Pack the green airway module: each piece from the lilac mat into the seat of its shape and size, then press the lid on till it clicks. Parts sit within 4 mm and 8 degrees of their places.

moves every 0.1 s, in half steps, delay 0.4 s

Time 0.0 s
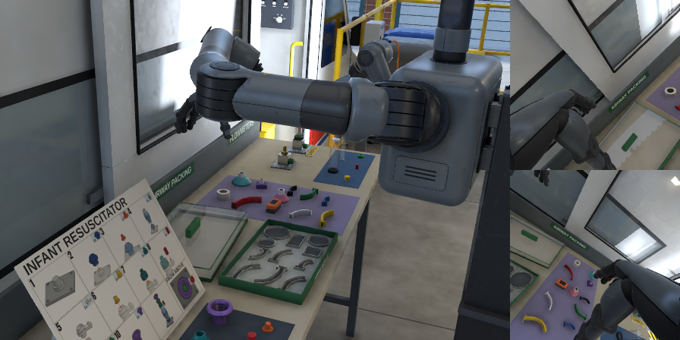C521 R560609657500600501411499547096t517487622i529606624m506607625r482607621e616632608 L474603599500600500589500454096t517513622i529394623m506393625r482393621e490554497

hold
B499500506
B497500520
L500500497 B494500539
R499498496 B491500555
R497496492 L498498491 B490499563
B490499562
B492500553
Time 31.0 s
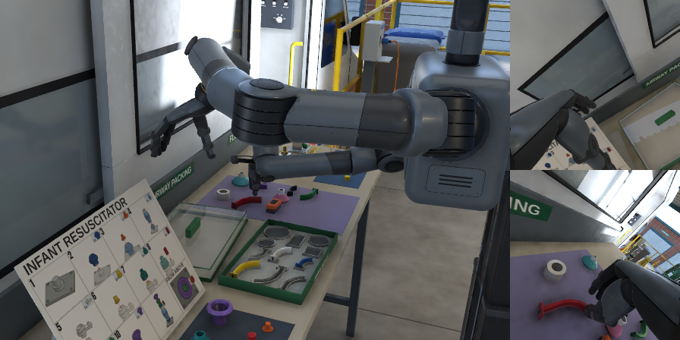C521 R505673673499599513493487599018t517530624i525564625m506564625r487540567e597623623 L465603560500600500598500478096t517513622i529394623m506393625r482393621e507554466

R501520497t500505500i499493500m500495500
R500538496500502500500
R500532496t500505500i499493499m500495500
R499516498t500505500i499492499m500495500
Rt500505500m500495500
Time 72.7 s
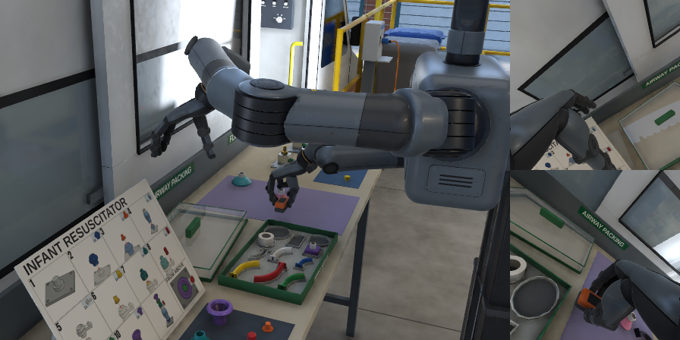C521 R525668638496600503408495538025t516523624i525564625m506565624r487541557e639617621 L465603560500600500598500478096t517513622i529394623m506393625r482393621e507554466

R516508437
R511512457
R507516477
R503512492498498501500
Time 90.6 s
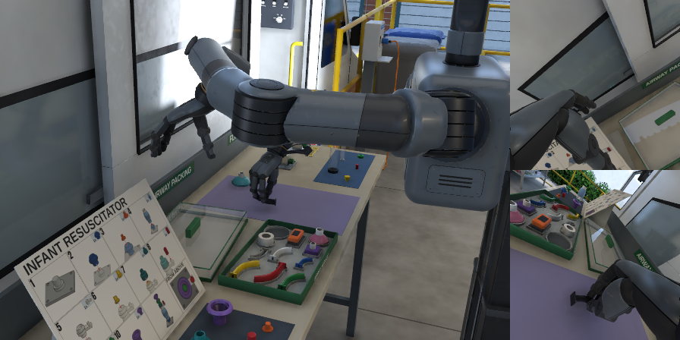C521 R511675661494600497437494423000t516538623i524555625m506555624r486543556e601603644 L465603560500600500598500478096t517513622i529394623m506393625r482393621e507554466

R500502500
L500500500
R499500498 L499500498
hold
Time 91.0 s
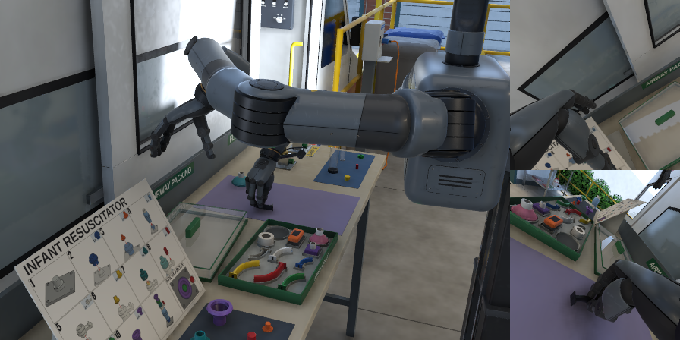C521 R509679659494600496446494416000t516538623i524555625m506555624r486543556e594604642 L465603560500600500598500478096t517513622i529394623m506393625r482393621e507554466

R500500500
hold
hold
Rt502512496i499493497m500495498
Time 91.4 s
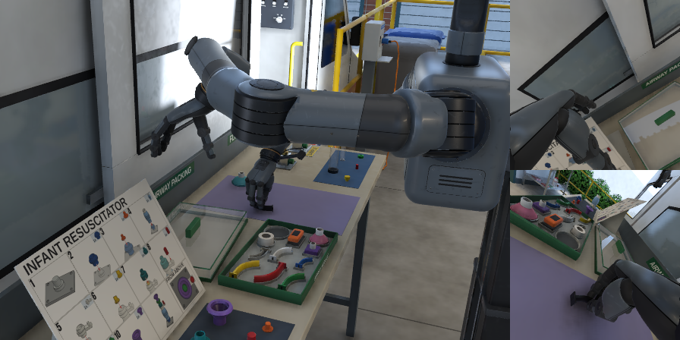C521 R509679659494600497446494416000t516538623i524555625m506555624r486543556e594604642 L465603560500600500598500478096t517513622i529394623m506393625r482393621e507554466

R500502500t501504499i500497499m500498499
Rt500499500i500501500m500501500
Rt500499500i500501500
Rt500499500i500502500m500502500
R499498498t500498500i500502500m500503500
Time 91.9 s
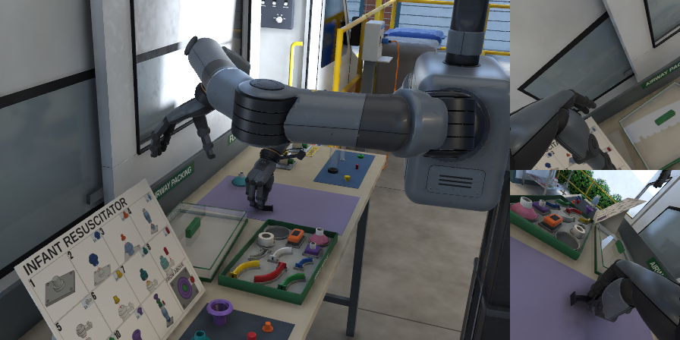C521 R509679659494600496445494416001t517538623i524555625m506555625r486543556e594604642 L465603560500600500598500478096t517513622i529394623m506393625r482393621e507554466

R499496498t500495500i501507500m500506500r500499502
R500492500t500491500i501510500m500509500r500498506
R501478502t500494500i501508500r500497506
R503466501500506500500r500498507
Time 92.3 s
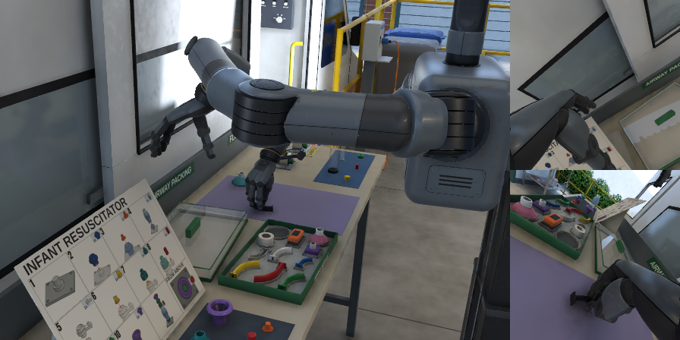C521 R509680659494600496445494416005t516535624i524557625m506557625r486543556e594604642 L465603560500600500598500478096t517513622i529394623m506393625r482393621e507554466

R502470499500528500500r500499505
R504484498498552501500r500500504
R506494499498568501500e580492506 L503498501
R508498498498574501500
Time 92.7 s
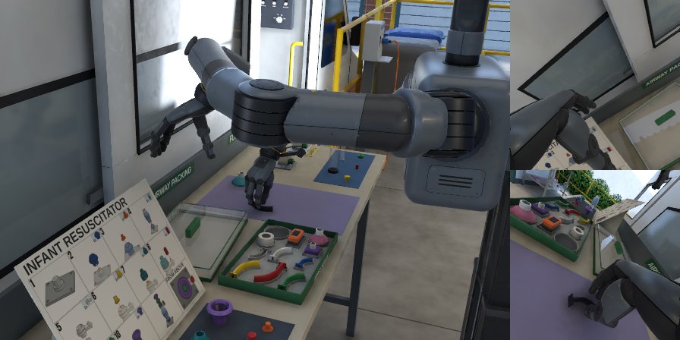C521 R509676659494600497445494417021t516528624i525566625m506565625r487541562e595604642 L465603560500600500598500478096t517513622i529394623m506393625r482393621e507554466

R505500497499576503500
R503500496499576503500 L499502498
R501500493499574503500e552532469
R499500494500574504500
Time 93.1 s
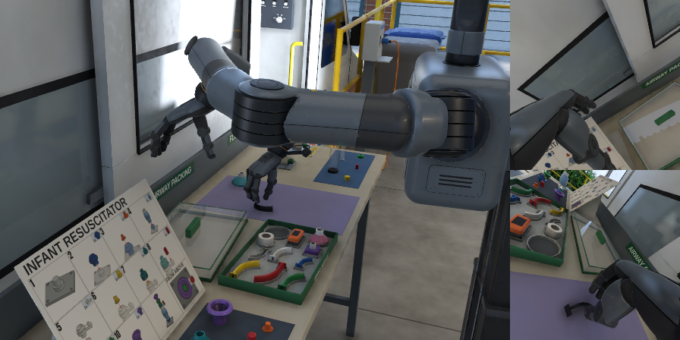C521 R510673659494600498417494445022t516528624i525567625m506566625r487540566e608602644 L465603560500600500598500478096t517513622i529394623m506393625r482393621e507554466

R501500497502576504500
R504498498502576504500
R504500498501578502500
R504502498503578501500
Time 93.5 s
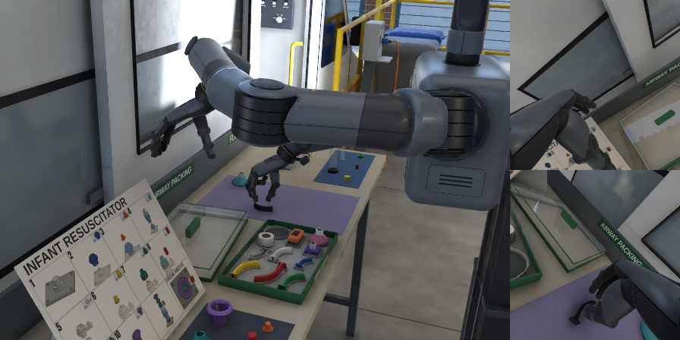C521 R511673658492600501400492496022t516528624i525567625m506566625r487540566e621604642 L465603560500600500598500478096t517513622i529394623m506393625r482393621e507554466

R502502499503576501500
R504504498503576501500
R503504496502576499500
R502502495502576499500
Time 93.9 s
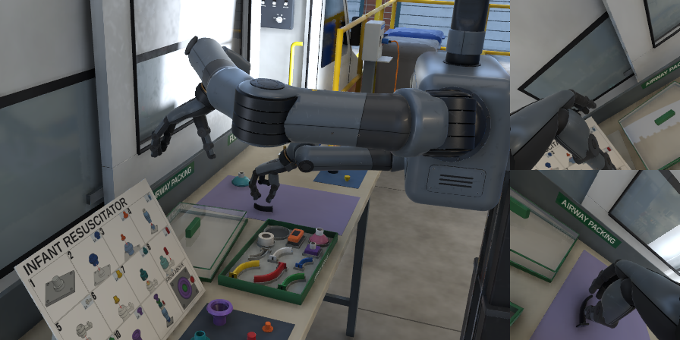C521 R512672658491599505414490550022t516528624i525567625m506566625r487540566e624621624 L465603560500600500598500478096t517513622i529394623m506393625r482393621e507554466

R502502495502576499500e428514457
R502502495504574498500e431504486
R501502497503566496500
R502502499501554497500e443494501
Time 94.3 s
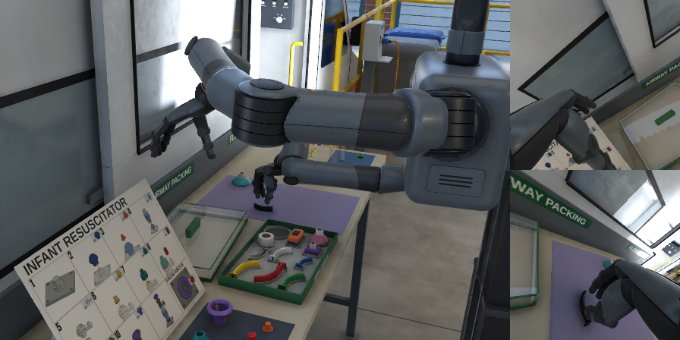C521 R513673658494599510453489588022t516528624i525567625m506566625r487540566e614632606 L465603560500600500598500478096t517513622i529394623m506393625r482393621e507554466

R501506497499538498500e462492509
R502506499502524499500
R501506497
R499502498500504500500
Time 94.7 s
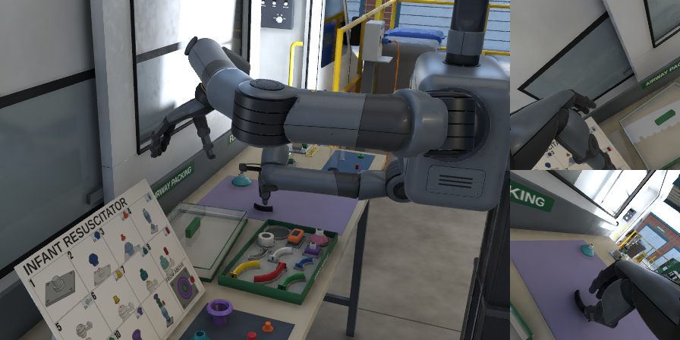C521 R513673658499599512502488599022t516528624i525567625m506566625r487540566e600634600 L465603560500600500598500478096t517513622i529394623m506393625r482393621e507554466

hold
hold
hold
R499516498499498498500t500506500i499493500m500495500
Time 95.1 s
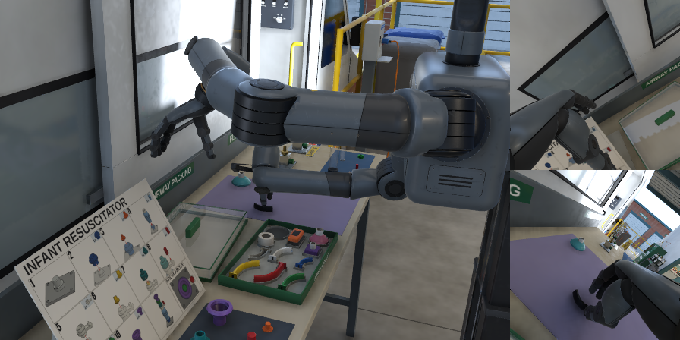C521 R514674658501599513517487598022t516528624i525567625m506566625r487540566e595633601 L465603560500600500598500478096t517513622i529394623m506393625r482393621e507554466

R499530498e501498506
R499530498i499492499m500495500
R500522500t500505500i499492499m500495500
R500512500498500501500t500505500i499493500m500495500
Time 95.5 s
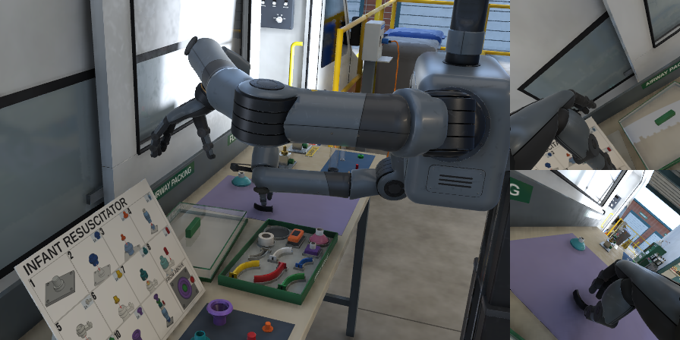C521 R513675658502599513518487598022t516528624i525567625m506566625r487540566e594633601 L465603560500600500598500478096t517513622i529394623m506393625r482393621e507554466

Rt500505500m500495500
Rt501502499i500499499m500499499
Rt501508497i500496498m500497498r500500499
Rt502514495i500494497m500495497r500500497
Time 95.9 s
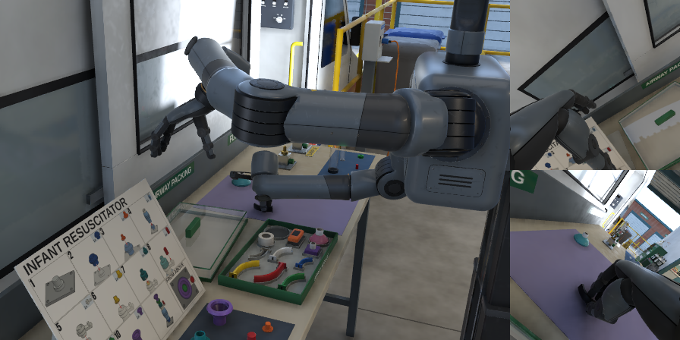C521 R513681658502599512517488598007t516535624i524557625m506560625r487540566e594632601 L465603560500600500598500478096t517513622i529394623m506393625r482393621e507554466

Rt502517494i499492497m500493497
Rt502515495i499491497r500500497
Rt502515495r500500497
hold
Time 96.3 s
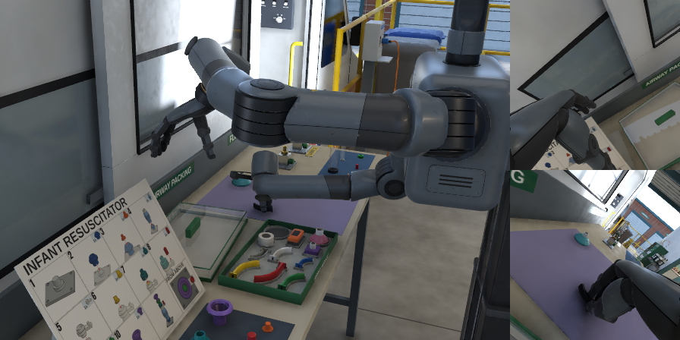C521 R513680658502599512517488598005t517536624i524556625m506558624r487540566e594632601 L465603560500600500598500478096t517513622i529394623m506393625r482393621e507554466

Rr500500497
R500498500
R499488498i499491496r500500497
R500474496500498500500
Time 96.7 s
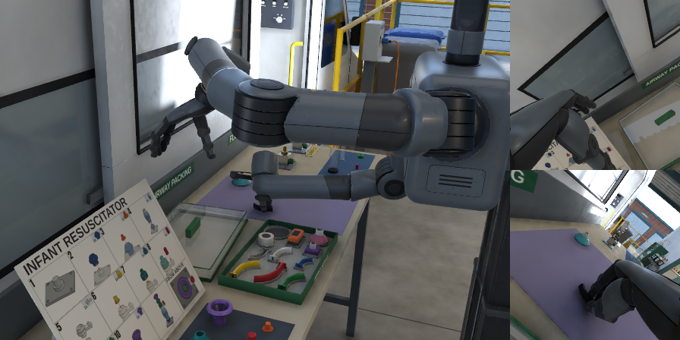C521 R513680658502599512517488598003t516537623i524555625m506557624r487540562e594632601 L465603560500600500598500478096t517513622i529394623m506393625r482393621e507554466

R500456487500494500500
R502448472500486500500r500501499
R500456449500476500500
R500472429499468498500
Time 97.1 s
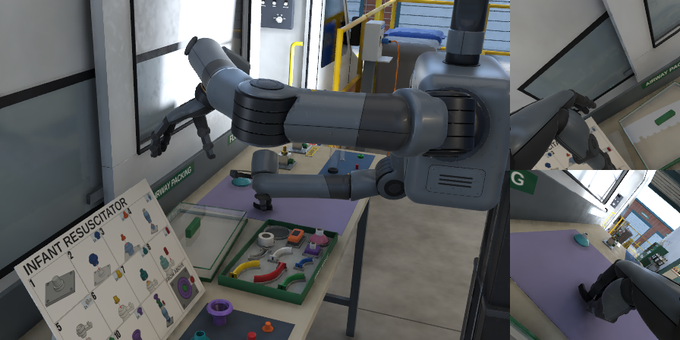C521 R513679657502599512517488598003t516536623i524555625m506557624r487540559e594632601 L465603560500600500598500478096t517513622i529394623m506393625r482393621e507554466

R500486420499462498500r500501499
R500496420500462500500e547504491
R500500420498462501500e547502496
R500500420497462499500
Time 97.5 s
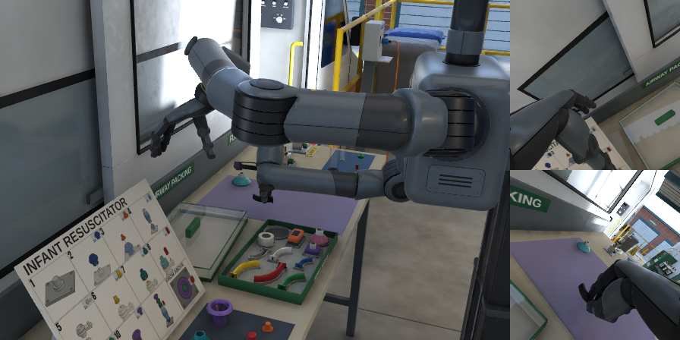C521 R513669649500599512504488599003t516537623i524555625m506557624r487541558e599633600 L465603560500600500598500478096t517513622i529394623m506393625r482393621e507554466

R500500420497462499500
R500500420498462501500
R498500421500462500500
R500500420499462498500
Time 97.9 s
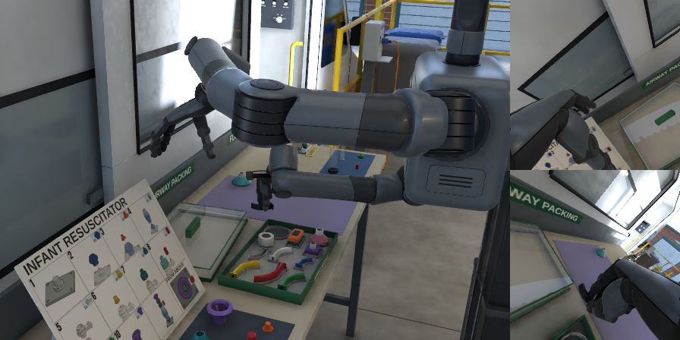C521 R513668632497599511475489596003t516537623i524555625m506557624r487542557e608634597 L465603560500600500598500478096t517513622i529394623m506393625r482393621e507554466

R500500420497462499500e521496508
R500500420497462499500e519496511
R498500421497462499500e513496509
R499500423497464499500e511496508
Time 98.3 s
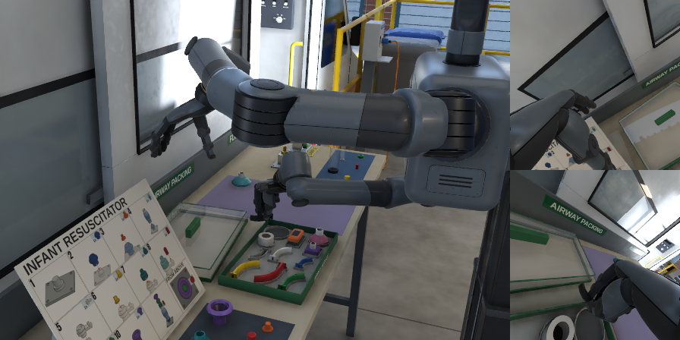C521 R512668615495599510449489585003t516537623i524555625m506557624r487542557e616634596 L465603560500600500598500478096t517513622i529394623m506393625r482393621e507554466

R499506432500468500500
R498516445500474500500
R500524467497484499500
R502524486497492499500
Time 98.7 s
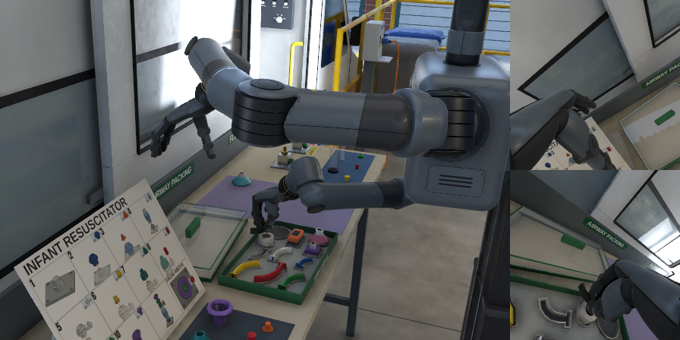C521 R512668598494600507427490568003t516537623i524555625m506557624r487542557e620633597 L465603560500600500598500478096t517513622i529394623m506393625r482393621e507554466

R500516496
hold
hold
hold
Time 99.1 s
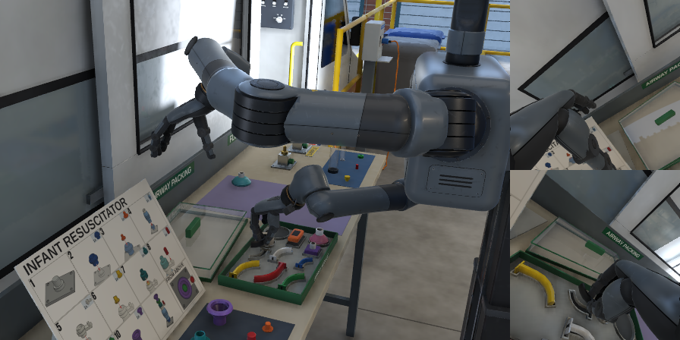C521 R512672587493600506417491555003t516537623i524555625m506557624r487542557e621633599 L465603560500600500598500478096t517513622i529394623m506393625r482393621e507554466

hold
hold
hold
R498498501
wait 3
R500510500499504498500
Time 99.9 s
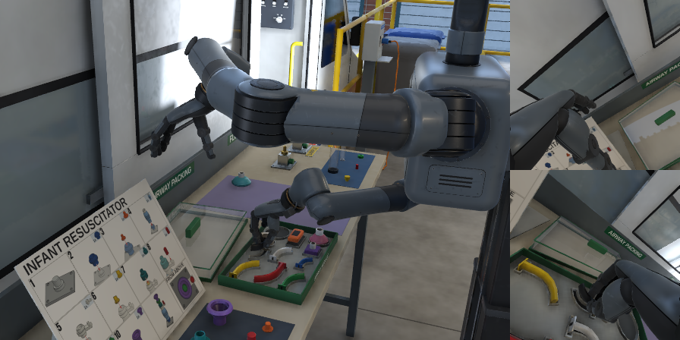C521 R512673587493600505417491555003t516537623i524555625m506557624r487542557e621633599 L465603560500600500598500478096t517513622i529394623m506393625r482393621e507554466

R499518498496508497500
R499520498496506497500
R500518500
R500514500
R500508500
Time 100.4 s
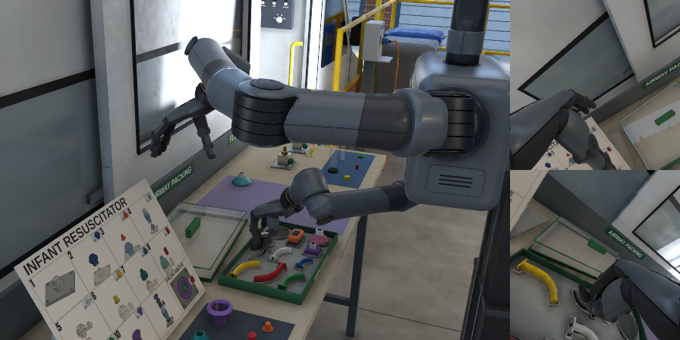C521 R511674587494600505417492556003t516537623i524555625m506557624r487542557e621633598 L465603560500600500598500478096t517513622i529394623m506393625r482393621e507554466

R502504499
hold
hold
hold
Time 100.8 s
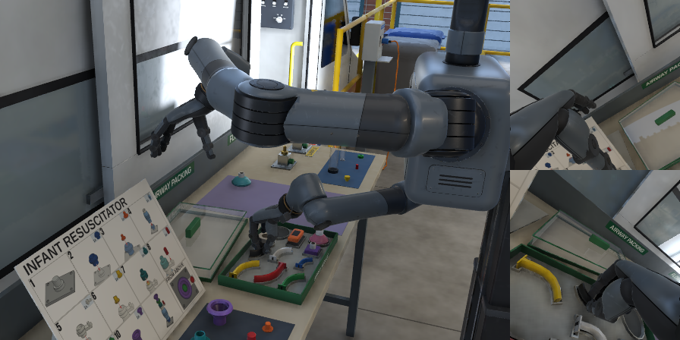C521 R511678587495600504419494558003t516537623i524555625m506557624r487542557e620634597 L465603560500600500598500478096t517513622i529394623m506393625r482393621e507554466

Rt501508498i500496499m500497499
R500502500t500499500i500499500m500499500
Ri500501500m500501500
Rt500499500i500501500m500502500
Rt500499500i500503500m500503500
